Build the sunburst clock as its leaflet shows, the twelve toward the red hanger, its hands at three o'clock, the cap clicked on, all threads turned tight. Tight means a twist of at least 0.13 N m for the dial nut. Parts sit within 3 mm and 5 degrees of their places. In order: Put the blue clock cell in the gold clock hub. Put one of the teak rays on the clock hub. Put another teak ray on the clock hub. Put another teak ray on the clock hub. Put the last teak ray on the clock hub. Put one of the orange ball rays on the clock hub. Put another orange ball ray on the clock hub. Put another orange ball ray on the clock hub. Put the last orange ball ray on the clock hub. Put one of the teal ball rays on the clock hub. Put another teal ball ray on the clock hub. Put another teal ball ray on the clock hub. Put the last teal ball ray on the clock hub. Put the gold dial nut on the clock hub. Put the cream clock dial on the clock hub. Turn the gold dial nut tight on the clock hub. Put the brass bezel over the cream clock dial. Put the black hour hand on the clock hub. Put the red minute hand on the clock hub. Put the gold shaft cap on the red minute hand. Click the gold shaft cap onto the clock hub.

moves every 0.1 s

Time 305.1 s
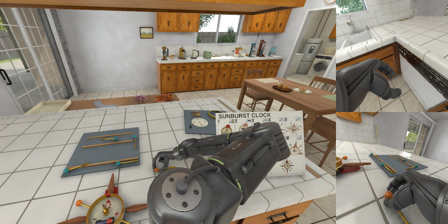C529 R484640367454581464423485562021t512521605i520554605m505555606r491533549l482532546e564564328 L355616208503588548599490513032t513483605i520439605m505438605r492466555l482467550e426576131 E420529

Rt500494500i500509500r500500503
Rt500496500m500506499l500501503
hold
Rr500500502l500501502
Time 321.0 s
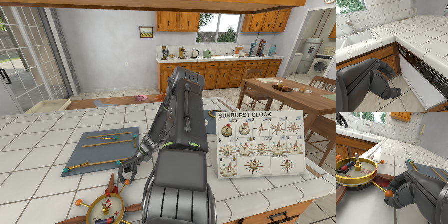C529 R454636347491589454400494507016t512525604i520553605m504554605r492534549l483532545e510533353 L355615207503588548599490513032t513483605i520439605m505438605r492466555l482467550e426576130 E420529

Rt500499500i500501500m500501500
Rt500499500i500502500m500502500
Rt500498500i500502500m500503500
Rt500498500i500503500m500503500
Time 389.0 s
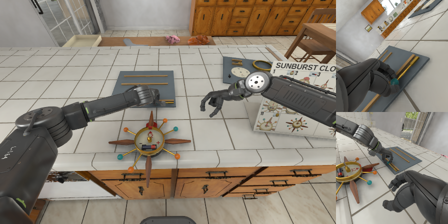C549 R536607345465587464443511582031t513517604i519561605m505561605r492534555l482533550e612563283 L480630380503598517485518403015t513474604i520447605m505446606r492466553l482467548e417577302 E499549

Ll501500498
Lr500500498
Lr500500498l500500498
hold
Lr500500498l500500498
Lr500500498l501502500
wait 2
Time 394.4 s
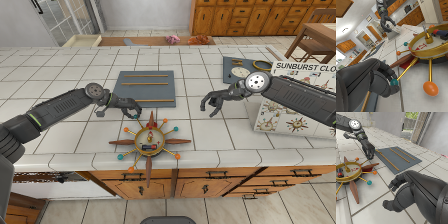C549 R536607345465587464443511582031t513517604i519561605m505561605r492534555l482533550e612563283 L458629355523597497407521470014t512474604i520449605m504446605r492466549l483468546e393576286 E499549

hold
L500499499
L499499501
L499499502
hold
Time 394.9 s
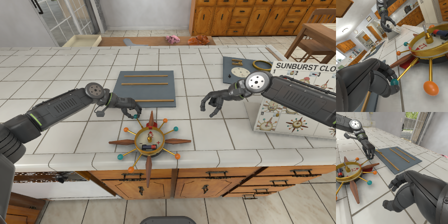C549 R536607345465587464443511582031t513517604i519561605m505561605r492534555l482533550e612563283 L458628355523597497407521470014t512474604i520449605m504446605r492466549l483468546e394577287 E499549

hold
hold
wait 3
L499500498
L499500496
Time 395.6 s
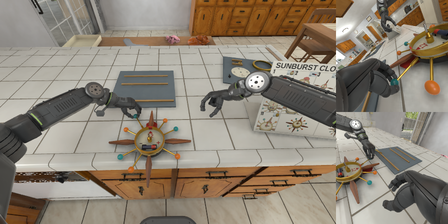C549 R536607345465587464443511582031t513517604i519561605m505561605r492534555l482533550e612563283 L457629356523597497407521470014t512474604i520449605m504446605r492466549l483468546e394577287 E499549

L500500495
L501500495
L501500496
hold
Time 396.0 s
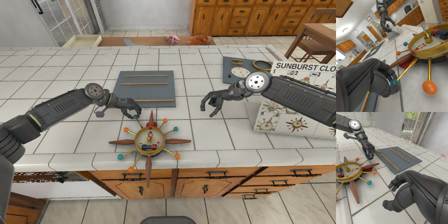C549 R536607345465587464443511582031t513517604i519561605m505561605r492534555l482533550e612563283 L457629355523597497407521470014t512474604i520449605m504446605r492466549l483468546e393577286 E499549

L501499497
hold
hold
L500499500
L499499502
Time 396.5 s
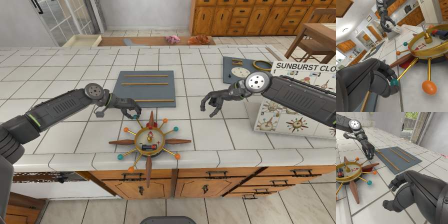C549 R536607345465587464443511582031t513517604i519561605m505561605r492534555l482533550e612563283 L457629355523597497407521470014t512474604i520449605m504446605r492466549l483468546e393577286 E499549

L499499502
hold
hold
hold
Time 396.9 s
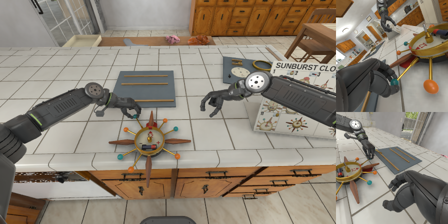C549 R536607345465587464443511582031t513517604i519561605m505561605r492534555l482533550e612563283 L457629356523597497407521470014t512474604i520449605m504446605r492466549l483468546e394577287 E499549

hold
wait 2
L499499499501500498500
L498499498501500497500
L499498497501501497500
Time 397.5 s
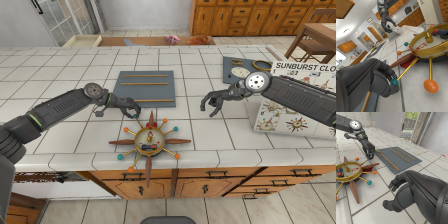C549 R536607345465587464443511582031t513517604i519561605m505561605r492534555l482533550e612563283 L457629356525597498407523470014t512474604i520449605m504446605r492466549l483468546e393577286 E499549

L500499496501501497500
L501499495
L502499495
hold
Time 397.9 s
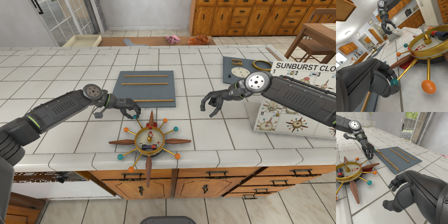C549 R536607345465587464443511582031t513517604i519561605m505561605r492534555l482533550e612563283 L457628355527596498408525471014t512474604i520449605m504446605r492466549l483468546e393578285 E499549

hold
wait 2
L501499497
L502499496
L502499494
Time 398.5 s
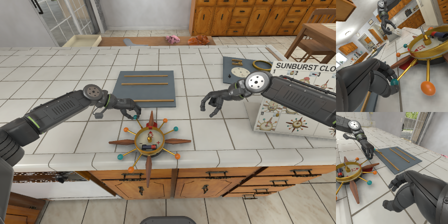C549 R536607345465587464443511582031t513517604i519561605m505561605r492534555l482533550e612563283 L458628354527596498408525471014t512474604i520449605m504446605r492466549l483468546e393578285 E499549

L503500494
L503500493
L503500493
L503499493
